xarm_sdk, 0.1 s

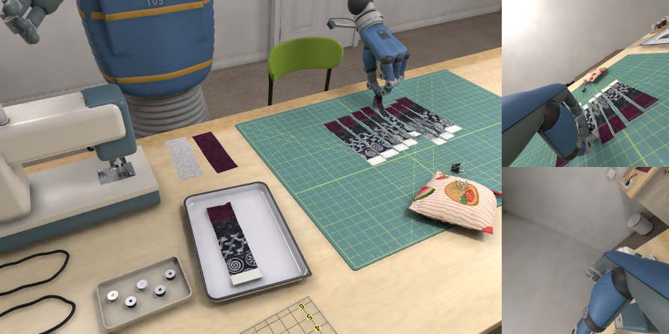R 661 -288 495, 98 19 1, 18 -93 -33, 154, tips 26 -17 196, 37 167 199, 7 168 200, -22 168 194. L 653 590 59, 23 0 -97, -97 0 -23, 0, tips 29 -64 176, 34 -84 179, 11 -72 101, -19 -69 90. Camera 1514 -297 691, -70 33 -63, 43 90 -1
right.set_servo_cartesian([661.1, -288.3, 495.5, -88.4, -70.8, -80.7])
right.set_gripper_position(850)
right.move_thumb(26.3, -17.3, 196.4)
right.move_index(37.1, 167.0, 198.5)
right.move_middle(7.0, 167.8, 199.6)
right.move_ring(-22.1, 168.4, 193.7)
left.set_servo_cartesian([653.2, 590.1, 58.7, -166.5, 0.2, -90.0])
left.set_gripper_position(0)
left.move_thumb(29.3, -63.9, 176.2)
left.move_index(34.3, -83.9, 178.9)
left.move_middle(11.2, -72.0, 101.2)
left.move_ring(-18.5, -68.8, 90.4)

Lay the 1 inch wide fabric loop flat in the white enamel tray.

right.set_servo_cartesian([661.0, -288.5, 495.4, -88.4, -70.7, -80.7])
left.set_servo_cartesian([690.8, 591.3, 111.8, -158.7, 0.3, -90.0])
left.move_thumb(30.8, -71.4, 172.7)
left.move_index(35.6, -75.6, 174.5)
left.move_middle(11.3, -71.6, 101.4)
left.move_ring(-18.5, -68.2, 90.5)
